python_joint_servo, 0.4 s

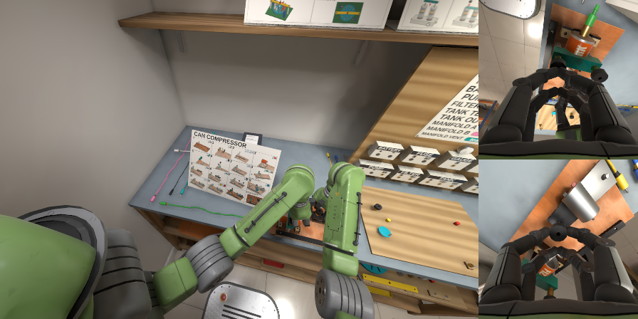R joints 5 -18 69 62 119 150 -111, 473 -229 89, 0 1 -100, -72 -70 0, 22, tips 19 -19 146, 18 19 146, -18 4 146, -18 -7 146. L joints -42 -11 69 61 59 -136 -71, 406 -141 142, 7 -25 -97, 97 23 1, 0, tips 18 4 145, 18 -5 145, -18 -5 145, -18 5 145. Torso joints 763. Base. Camera 107 18 749, 65 15 -74, 23 -97 0
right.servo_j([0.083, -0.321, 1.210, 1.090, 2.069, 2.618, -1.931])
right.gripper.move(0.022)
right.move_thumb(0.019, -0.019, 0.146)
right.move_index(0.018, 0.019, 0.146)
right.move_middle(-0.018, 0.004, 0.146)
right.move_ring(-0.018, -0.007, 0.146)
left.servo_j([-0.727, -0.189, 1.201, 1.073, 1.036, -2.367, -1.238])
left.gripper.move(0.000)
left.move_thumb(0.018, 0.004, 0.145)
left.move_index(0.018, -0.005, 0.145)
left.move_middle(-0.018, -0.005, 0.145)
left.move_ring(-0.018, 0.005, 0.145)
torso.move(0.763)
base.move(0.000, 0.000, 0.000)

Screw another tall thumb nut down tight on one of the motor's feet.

right.servo_j([0.085, -0.307, 1.167, 1.105, 2.096, 2.585, -1.906])
right.gripper.move(0.007)
right.move_thumb(0.019, -0.009, 0.142)
right.move_index(0.018, 0.004, 0.140)
right.move_middle(-0.018, -0.012, 0.138)
right.move_ring(-0.018, 0.009, 0.138)
left.servo_j([-0.722, -0.192, 1.177, 1.081, 1.027, -2.343, -1.258])
left.move_thumb(0.019, -0.012, 0.137)
left.move_index(0.018, 0.021, 0.131)
left.move_middle(-0.018, 0.019, 0.132)
left.move_ring(-0.018, -0.019, 0.132)
